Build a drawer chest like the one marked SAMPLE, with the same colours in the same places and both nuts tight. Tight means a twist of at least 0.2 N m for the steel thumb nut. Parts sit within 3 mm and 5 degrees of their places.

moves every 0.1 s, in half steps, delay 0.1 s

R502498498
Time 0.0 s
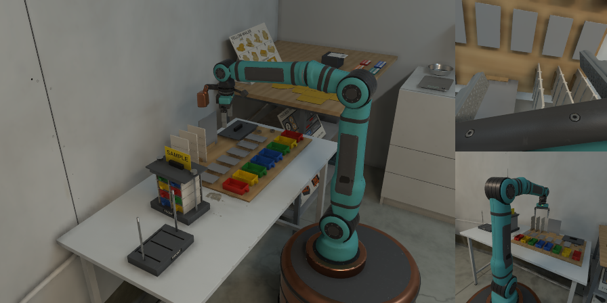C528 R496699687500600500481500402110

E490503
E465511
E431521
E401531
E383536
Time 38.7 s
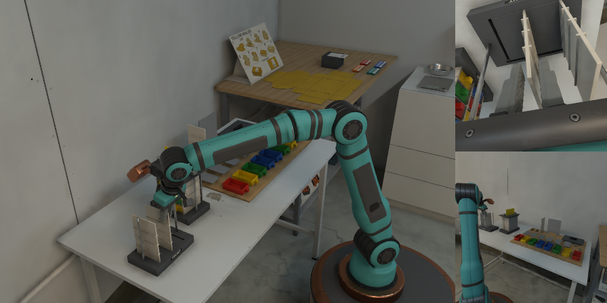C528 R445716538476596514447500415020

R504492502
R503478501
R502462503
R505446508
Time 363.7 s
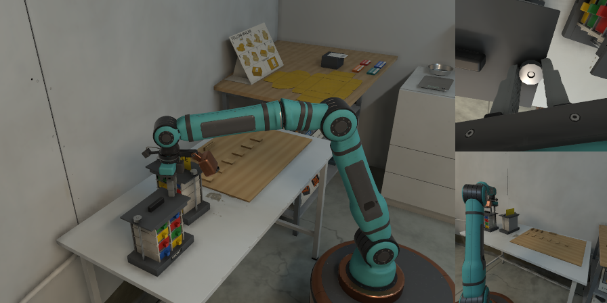C528 R450707561500600500517500598026

R502498502500624500500
R503498501500636500500
R503498501500640500500
R504496502500640500500
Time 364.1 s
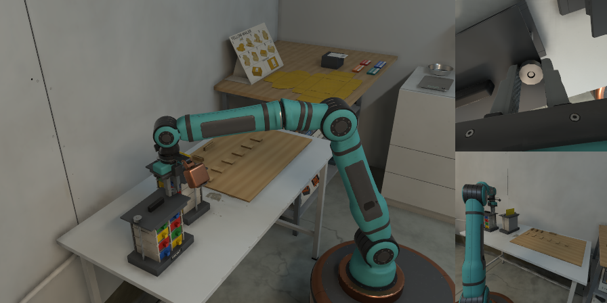C528 R450707561500600500581500558026

R503496502500640500500
R504496502500640500500
R504496501500640500500
R502496502500640500500
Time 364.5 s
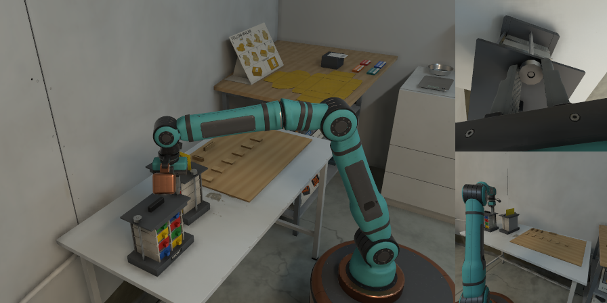C528 R450707561500600500598500478026

R502496502500638500500
R503496501500638500500
R503496500500638500500
R501496501500640500500
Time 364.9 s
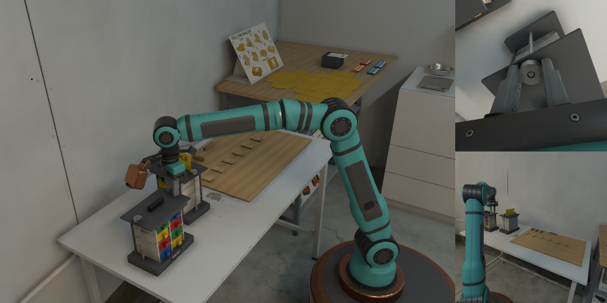C528 R450707561500600500550500413026

R502496501500640500500
R502496501500640500500
R502496502500640500500
R502496502500640500500
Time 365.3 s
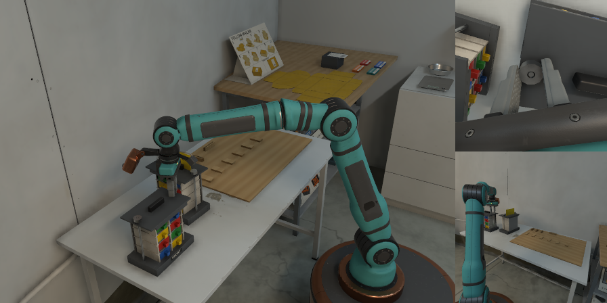C528 R450707561500600500468500405026

R503496501500638500500
R503496501500638500500
R503496503500638500500
R503496502500640500500
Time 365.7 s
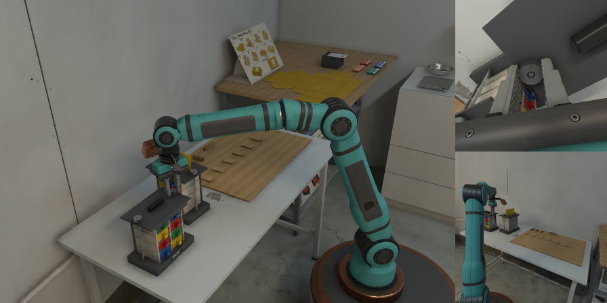C528 R450707561500600500409500460026

R504496502500640500500
R504496503500640500500
R502496502500640500500
R502496502500640500500
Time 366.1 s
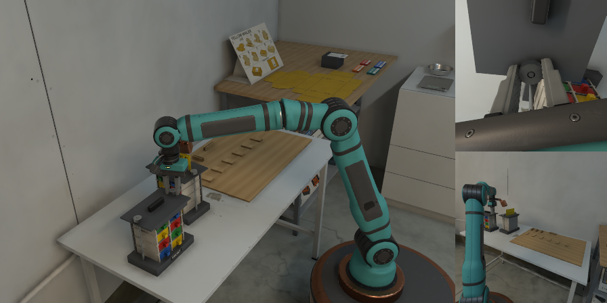C528 R450707561500600500409500541026

R503496501500640500500
R504496502500632500500
R503496503500592500500
hold
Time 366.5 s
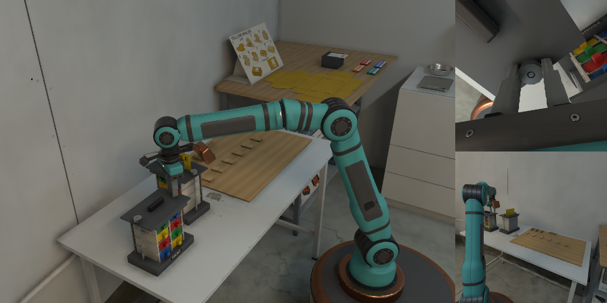C528 R450707561500600500463500593026

R504494501500514500500
hold
hold
R504494501500454500510
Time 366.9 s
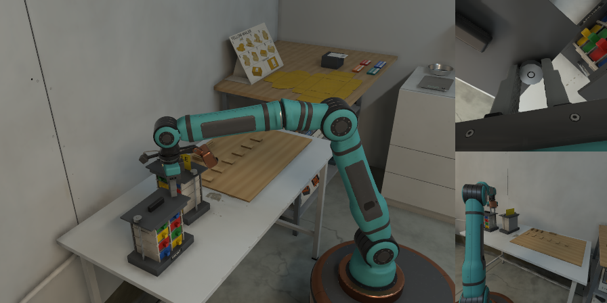C528 R450707561500600500469500595026

R504494501500406500507
R504496501500370500500
R501498503500360500500
R501498501500360500500
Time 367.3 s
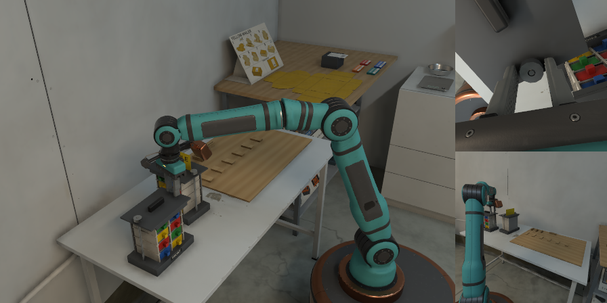C528 R450707561500600500419500558033

R501498502500360500500
R503498501500362500500
R502498502500360502500
R502496502500360502500
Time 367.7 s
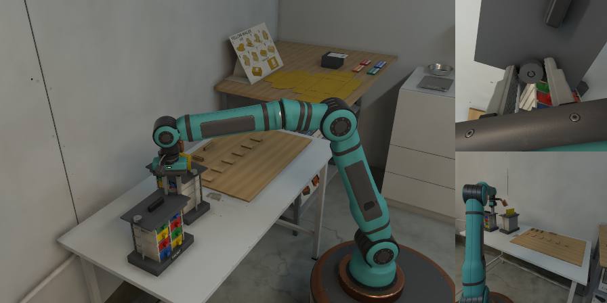C528 R450707561501600500402501479033

R504496501500360502500
R502496501499362502500
R502498501499362502500
R503498503499362501500
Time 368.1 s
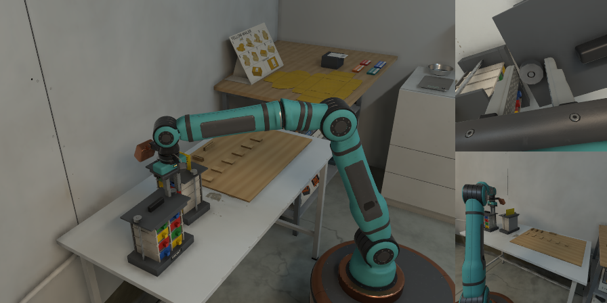C528 R450707561500600500451500413033

R504498502500360500500
R503496501500360500500
R502496502500360502500
R502496502498362502500
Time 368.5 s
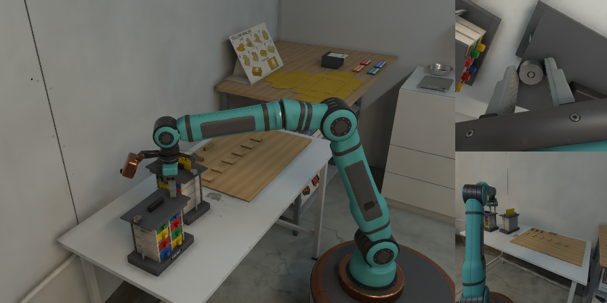C528 R450707561500600501532500405033

R503496503497362501500
R502496501498362499500
R501498501500360500500
R501498502500360500500
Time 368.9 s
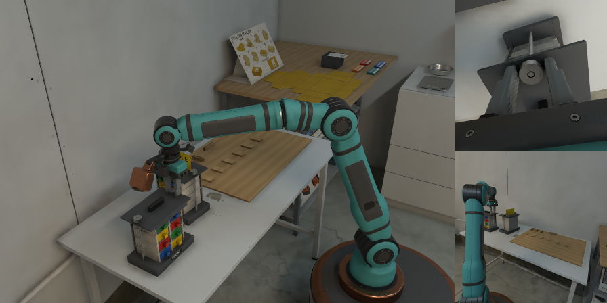C528 R450707561500600500592500460033

R503498501500360500500
R502496502500362500500
R502496502500362500500
R502496502500362500500
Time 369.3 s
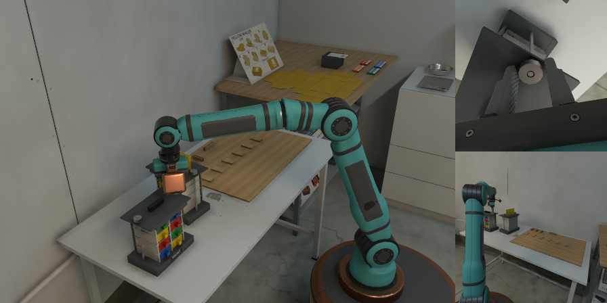C528 R450707561499600500591501541033

R502498501501360498500
R502498501501360498500
R503498500501368499500
R503498501500408500500
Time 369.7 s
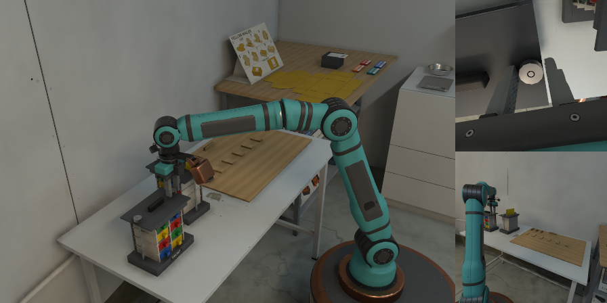C528 R450707561500600500531500595033

R503498501500452500500
hold
R502498502
hold
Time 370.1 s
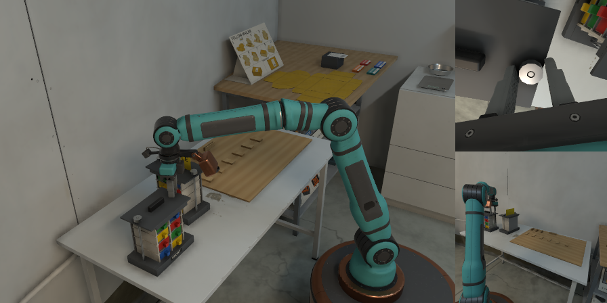C528 R450707561500600500510500599033

R502498502500500500483
hold
hold
hold
R502498502500508500500
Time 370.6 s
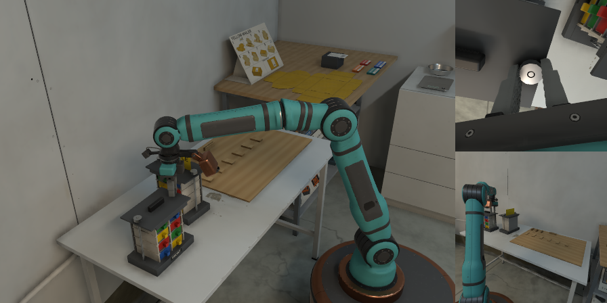C528 R450707561500600500510500600024

R502498502500548500500
R502498502500592500500
R502498502500624500500
R503498501500636500500
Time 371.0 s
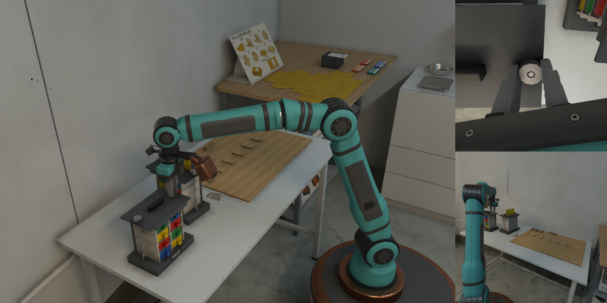C528 R450708561500600500551500586024

R503498501500638500500
R503496503500640500500
R503496502500640500500
R504496502500640500500
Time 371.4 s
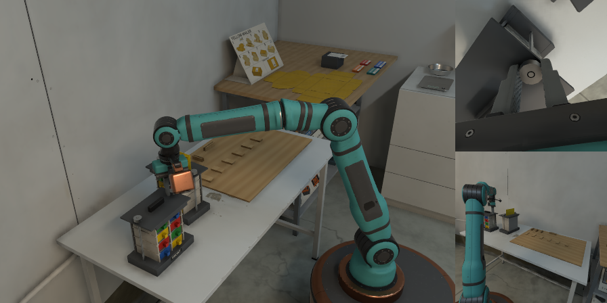C528 R450708561500600500598500520024

R504496503500638500500
R502496502500638500500
R502496502500640500500
R503496501500640500500
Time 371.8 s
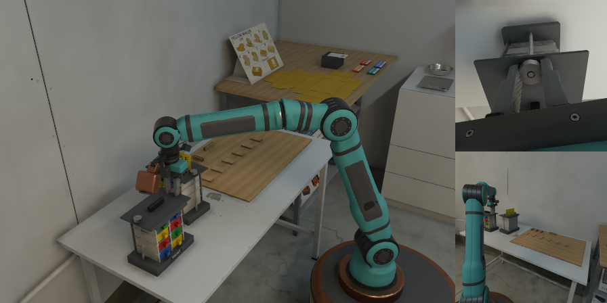C528 R450708561500600500581500441024

R504496502500640500500
R503496503500638500500
R503496502500638500500
R504496501500640500500
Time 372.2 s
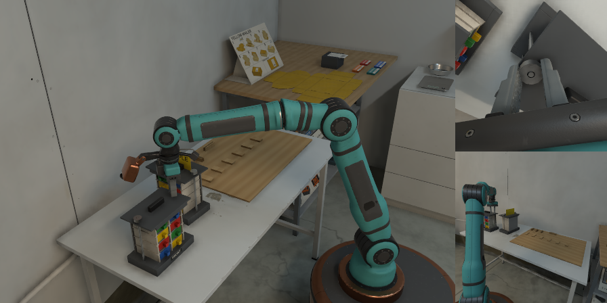C528 R450708561500600500510500401024

R504496502500640500500
R502496502500640500500
R503496501500638500500
R503496501500640500500
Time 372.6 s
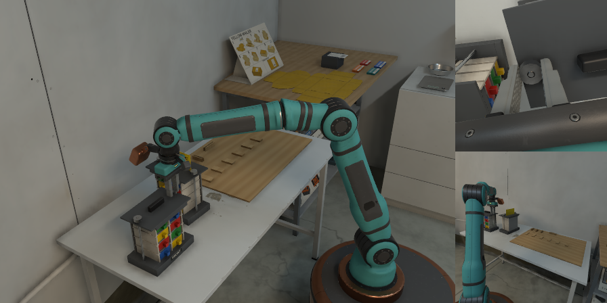C528 R450708561500600500433500426024

R504496502500640500500
R503496502500640500500
R504496502500638500500
R504496501500638500500
